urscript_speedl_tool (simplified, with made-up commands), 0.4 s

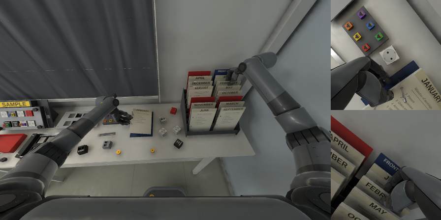R 403 428 579, -1 100 3, -5 -3 100, 0, tips 16 38 123, 24 55 125, 6 55 125, -13 56 121. L -261 666 467, 82 57 5, 57 -82 3, 17, tips 17 -29 124, 25 -62 125, 6 -62 124, -14 -62 121. Base. Head 0 50. Camera 722, 0 77 64, 100 0 0

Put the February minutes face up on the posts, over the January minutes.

right: speedl(in_tool([0.001, 0.006, -0.079, 0.05, 0.00, -0.01]), a=5)
right: rq_move(255)
right: set_thumb([0.003, 0.011, -0.008])
right: set_index([0.000, -0.008, -0.004])
right: set_middle([0.000, -0.006, -0.003])
right: set_ring([0.000, -0.005, -0.001])
left: speedl(in_tool([-0.001, -0.043, 0.023, 0.75, 0.00, 0.00]), a=5)
left: rq_move(215)
left: set_thumb([0.000, 0.000, 0.000])
left: set_index([0.000, 0.000, 0.000])
left: set_middle([0.000, 0.000, 0.000])
left: set_ring([0.000, 0.000, 0.000])
set_base([0.000, 0.000, 0.000])
set_head([0.00, 0.00])
